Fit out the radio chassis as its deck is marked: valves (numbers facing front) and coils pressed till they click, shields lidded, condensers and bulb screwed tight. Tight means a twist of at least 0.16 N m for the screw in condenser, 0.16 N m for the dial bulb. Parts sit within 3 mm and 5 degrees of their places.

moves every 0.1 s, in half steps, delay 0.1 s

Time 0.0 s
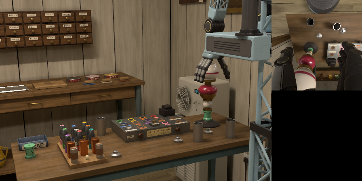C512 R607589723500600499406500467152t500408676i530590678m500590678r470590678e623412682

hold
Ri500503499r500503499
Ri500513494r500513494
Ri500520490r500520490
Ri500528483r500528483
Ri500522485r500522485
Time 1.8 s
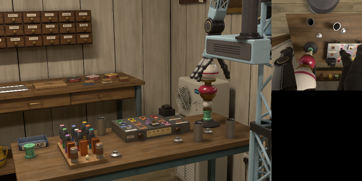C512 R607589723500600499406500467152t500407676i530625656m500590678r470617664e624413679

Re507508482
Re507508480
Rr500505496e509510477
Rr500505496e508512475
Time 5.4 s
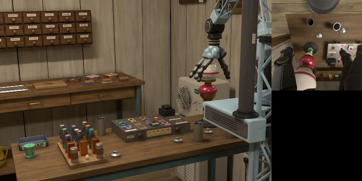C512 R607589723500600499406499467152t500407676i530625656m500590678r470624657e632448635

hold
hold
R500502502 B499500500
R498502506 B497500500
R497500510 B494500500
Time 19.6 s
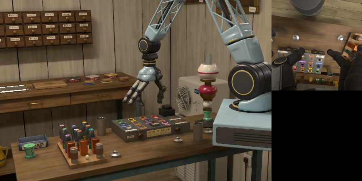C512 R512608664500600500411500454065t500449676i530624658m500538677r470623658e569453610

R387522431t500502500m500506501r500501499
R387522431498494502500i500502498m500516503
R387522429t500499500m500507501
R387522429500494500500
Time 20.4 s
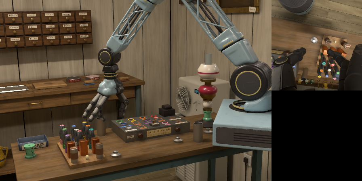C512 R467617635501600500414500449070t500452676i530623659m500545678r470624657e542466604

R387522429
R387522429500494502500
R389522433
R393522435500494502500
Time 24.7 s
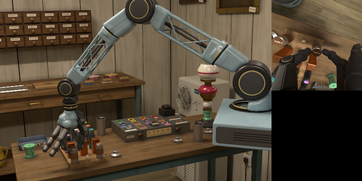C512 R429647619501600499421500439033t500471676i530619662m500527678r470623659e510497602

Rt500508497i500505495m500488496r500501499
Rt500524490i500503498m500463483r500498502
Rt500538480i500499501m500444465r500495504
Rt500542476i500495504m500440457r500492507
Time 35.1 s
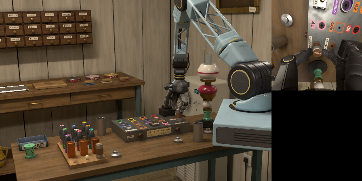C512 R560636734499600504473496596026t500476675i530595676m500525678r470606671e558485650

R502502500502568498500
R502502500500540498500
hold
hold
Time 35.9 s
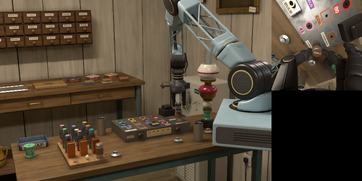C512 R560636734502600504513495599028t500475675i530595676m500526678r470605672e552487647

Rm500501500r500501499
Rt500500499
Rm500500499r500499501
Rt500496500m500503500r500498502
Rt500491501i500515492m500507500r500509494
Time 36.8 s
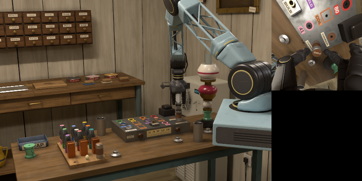C512 R560636734502600504513495599048t500464675i530615665m500534678r470616665e552487647

R500498502490466501500
R500498504490440501500i500504496
R500500504494416500500r500507494
R500500500498400500500r500503497
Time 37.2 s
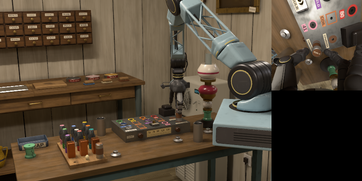C512 R560636734501600500483501599048t500463676i530623658m500534678r470619662e558486651

R500498500498394502500i500501499r500505496
R500498500498392502500
R500498500500390500500e549488513
R500500498500390500500r500501499
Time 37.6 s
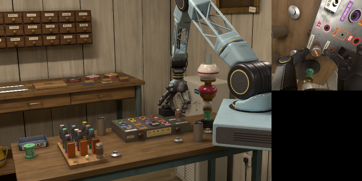C512 R560636734501600499420501561048t500463676i530624657m500534678r470624658e569483654

R500498498500390500500
R502498502498392500500
R502500500498392500500
R500500500498392500500
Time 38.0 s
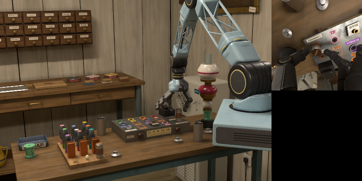C512 R560636734501600499401501487048t500463676i530624657m500534678r470624657e579482657

R502500500500390500500
R502498500500390502500e549500513
R500500498498390500500
R502500498498392500500
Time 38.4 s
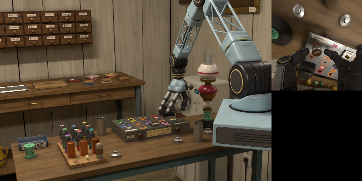C512 R561636734501600499438500421048t500463676i530624657m500534678r470624657e589482660

R502500500500406500500
R502500500500428502500
R500500500500456500500
R500500500500482500500
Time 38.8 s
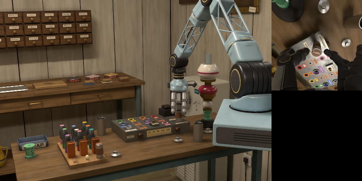C512 R561636734501600499495500400048t500463676i530624657m500534678r470624657e597483662

R500500500500496500500
hold
hold
Rt500508500i500502498m500484500r500502498
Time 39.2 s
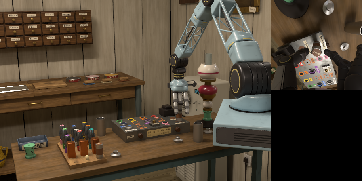C512 R561636734501600499499499400048t500463676i530624657m500534678r470624657e598483663

hold
Rm500483499
Rm500481497
Rt500503499m500481495
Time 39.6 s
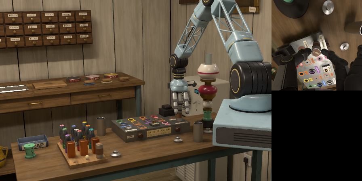C512 R561636733501600499499499400031t500469676i530626655m500523680r470626655e598483662

Rt500505499
Rt500507498
Rt500509498
Rt500511497
Rt500513497
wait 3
R498500502500524500500
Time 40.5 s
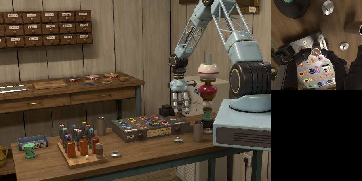C512 R561636733501600499499499400029t500471676i530626655m500523680r470626655e598483663

R498500502500550500500
R498500502502578500500
R498500502502598500500
R498500502502608500500
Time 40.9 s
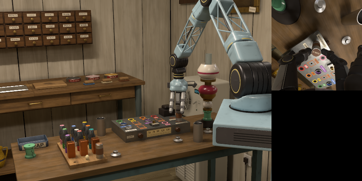C512 R561636733501600499461499408029t500471676i530626655m500524680r470626655e591482661

R498502502502612500500t500500499
R498502502502612500500
R500502504502612500500t500501498
R502502504502612498500t500505497
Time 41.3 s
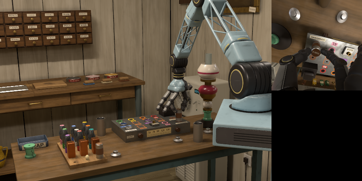C512 R560636733500600499408500461030t500468676i530626655m500522680r470626655e581482658

R504500504502612498500t500508497e437506484
R504500504500612498500t500511497
R506502502500612500500
R506502502502612500500
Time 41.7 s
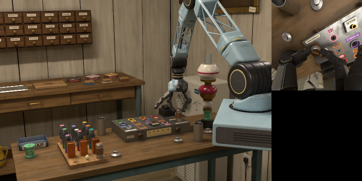C512 R560636734500600499407501537029t500469675i530626655m500521680r470626655e570483655

R506502500502610498500t500504501
R504502500500610498500t500505501
R504502498500608498500t500507502e441520484
R504502498500602498500t500509500
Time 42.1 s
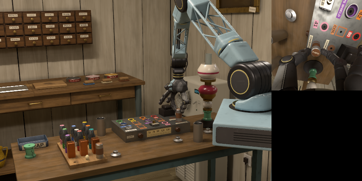C512 R560636735500600499459501591030t500469677i530626655m500522680r470626655e560486652

R504502496500584498500t500511499
R504504496500562500500t500511496
R504504496500534500500
hold
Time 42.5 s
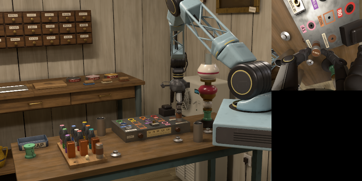C512 R560636735500600500511500599029t500471678i530626655m500523680r470626655e554488650

hold
R502500498t500500499m500484495
R500500500m500493498
Rt500501500m500501500
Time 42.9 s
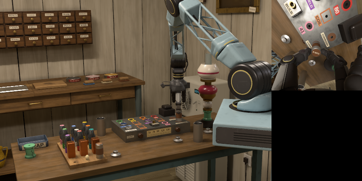C512 R560636735501600500513500599030t500469677i530626655m500523680r470626655e553488650

Rt500501500
Rt500501500
R500500498500496500500t500499500m500501500
R500498500500478500500t500498500m500502500
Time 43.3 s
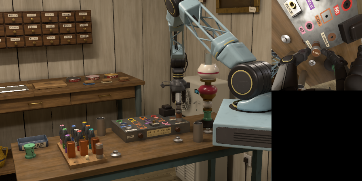C512 R560636735501600499513501599033t500469677i530626655m500525680r470626655e553488650

R500498500500454500500t500495499m500506499
R500500500500426500500t500494499i500499501m500509498r500499501
R502500500498406500500t500493499m500509498e539486511
R500500500498396500500t500496499m500505499
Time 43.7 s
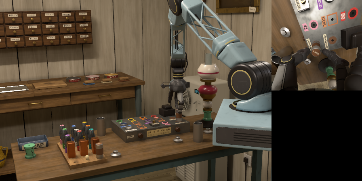C512 R560636734501600500475501597044t500464677i530626656m500532679r470626655e559486652

R500498498498394500500t500499500i500499501r500499501
R500500498500392500500t500502500
R502500500500390500500t500502500m500499500
R500500500500390500500
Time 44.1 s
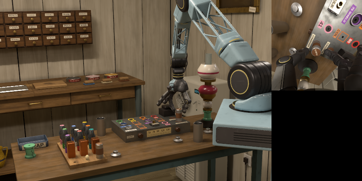C512 R560636734501600500415501553049t500463676i530625657m500535678r470625656e570483655

R500498500498392500500
R500498498498392500500
R502500498498392500500
R502500498498392502500e551498515
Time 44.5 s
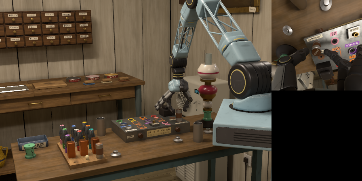C512 R560636734501600499402501478048t500463676i530625657m500534678r470625657e581482658

R502500500498392502500
R500500500500392500500
R502500500500392500500
R502500498500398500500
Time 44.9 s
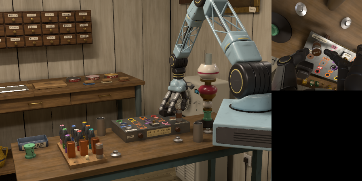C512 R561636734501600500445500416048t500463676i530625657m500534678r470625657e591482661

R502500500498416500500
R500500500500440500500
R500500500500468500500
R500500498
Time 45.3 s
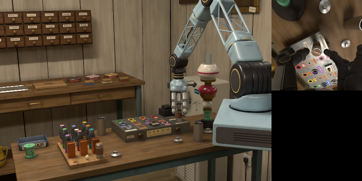C512 R561636734501600500496500400048t500463676i530625657m500534678r470625657e597483663

hold
hold
Rt500504500i500502499m500496500r500501499
Rt500508500m500483500
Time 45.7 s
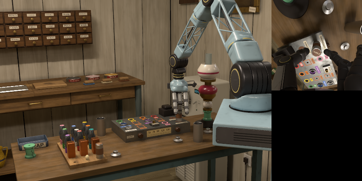C512 R561636734501600499498500400047t500463676i530625657m500534678r470625657e597483663

Rm500483499
Rm500483498
Rm500481496
Rt500504499m500481495
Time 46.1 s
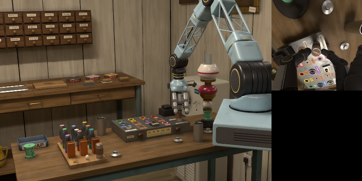C512 R561636733501600499498499400031t500469676i530626655m500523679r470626656e597483663

Rt500506499
Rt500508498
Rt500510497
Rt500512496
Rt500513496
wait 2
R500500502502522500500
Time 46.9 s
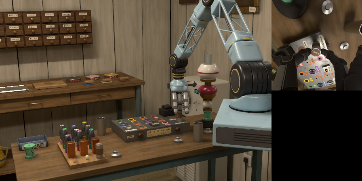C512 R561636733501600499498499400029t500470676i530626655m500523680r470626656e598483663

R500500502502548500500
R498500502502578500500
R498500502502598500500
R498500502502610500500
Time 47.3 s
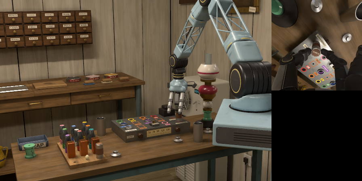C512 R561636733501600499452499412029t500470676i530626655m500523680r470626656e591482661

R500500504502612500500t500502500e441498484
R500502504502612500500t500503499
R500502502502610500500t500504499
R502502502502610500500t500506498
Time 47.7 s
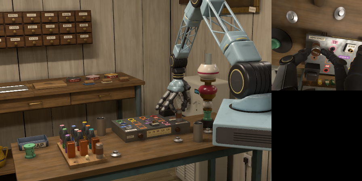C512 R560636733500600499404500472030t500468677i530626655m500522680r470626656e580482658

R504502502502610498500t500509498
R504502502500610498500t500511497
R504502502500610498500
R504502500500610500500
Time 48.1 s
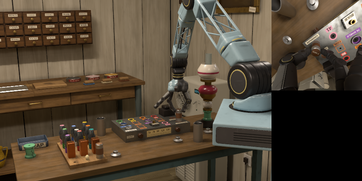C512 R560636734500600499411501546029t500469676i530626655m500522680r470626656e570483655

R504502498500610498500e441514482
R504502498500610498500t500503499
R504502498500608498500t500504499
R504502496500600500500t500505499
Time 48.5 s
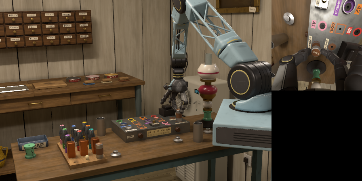C512 R560636735500600500469501595030t500469676i530626655m500522680r470626656e559486652

R504504496500582500500t500508498
R502504494500560498500t500510498
R502502494500532498500t500512497
hold
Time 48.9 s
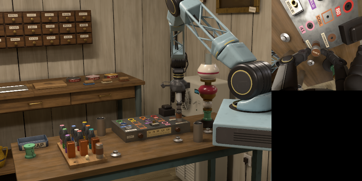C512 R560636735501600500513500599029t500470676i530626655m500523680r470626656e553488650

hold
R500502498t500501500m500484495
R500500500m500492498
Rt500501500m500500501
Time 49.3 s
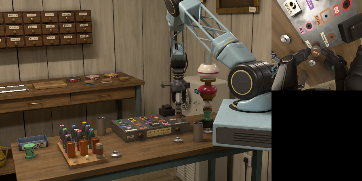C512 R560636735501600500513500599030t500469677i530626655m500522680r470626656e553488650

R500500498498500500500t500501499m500501500
Rt500500499m500501500
R500500498500496500500m500501499
R500500498500478500500t500498500m500502499
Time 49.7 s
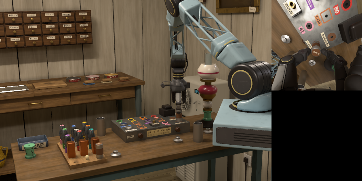C512 R560636735501600500513500599033t500468676i530626655m500525681r470626656e553488650

R500500498500454500500t500494500m500506499
R500500500498426500500t500492500i500499501m500511498r500499501e529490510
R502500500498406500500t500492500
R500500500500394500500t500496500m500505499
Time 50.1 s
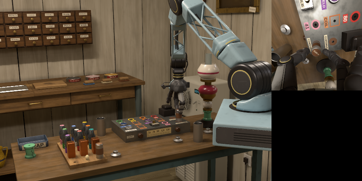C512 R560636734501600499466501594049t500462676i530626656m500534679r470625656e559486652

R500498500500392500500t500499500i500499501
R500498500500394500500t500502500m500499500
R500500500498394500500
R500500498498392500500t500503500
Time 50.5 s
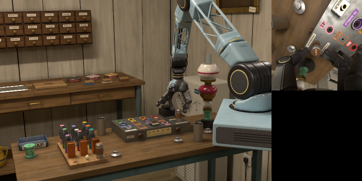C512 R560636734501600499411501545050t500461676i530625657m500535678r470625657e570483655

R502498498498390500500
R500498498500388502500e551494513
R502500500500388502500
R500502500500388500500
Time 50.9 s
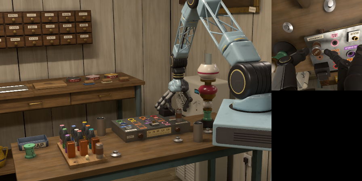C512 R560636734500600500405500468048t500463676i530625657m500535678r470625657e580482658

R502500498498390500500
R500500498498390500500
R502500500500390500500
R500500500500404500500
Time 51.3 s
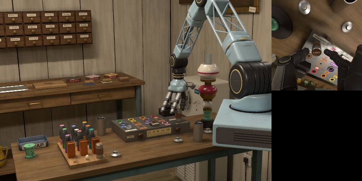C512 R561636734501600499456500410048t500463676i530625657m500535678r470625657e591482661

R502500498500426500500
R500500500500456500500
R500500500500482500500
hold
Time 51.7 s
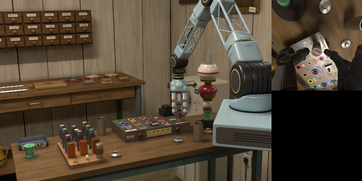C512 R561636734501600500491500400048t500463676i530625657m500535678r470625657e596483662

hold
Rt500504500i500501499m500496500r500501499
Rt500508500m500483500
Rm500483499
Ri500501499m500483498
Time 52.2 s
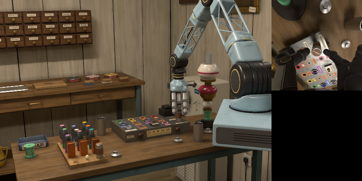C512 R561636734501600500490500400035t500468676i530626656m500526679r470626656e596483662

Rm500481496
Rt500503499m500481495
Rt500505498
Rt500507498
Rt500509497
Rt500510497
Rt500512497
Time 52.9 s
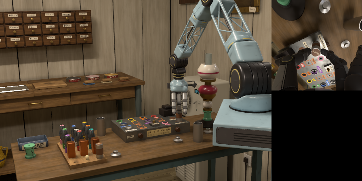C512 R561636733501600499491499400029t500470676i530626655m500523680r470626656e597483662

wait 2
R500500502500522500500
R500500502502548500500t500501500
R500500502502578500500t500502499
R500502502502600500500t500503499
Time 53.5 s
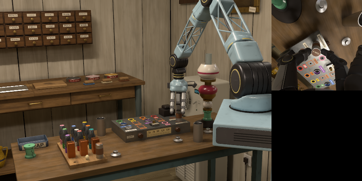C512 R561636733501600499470499405030t500470676i530626655m500523680r470626656e593482661

R500502504502612500500t500506498e441496486
R500502504502614500500t500508498
R502502504502614500500t500510497
R502502504500614500500
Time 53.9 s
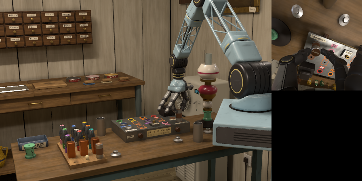C512 R560636733500600499412500452029t500469676i530626655m500522680r470626656e582482658

R502502504500614498500
R502502502500614498500
R504502502502612498500t500503500e439510482
R504502500502610498500t500504500
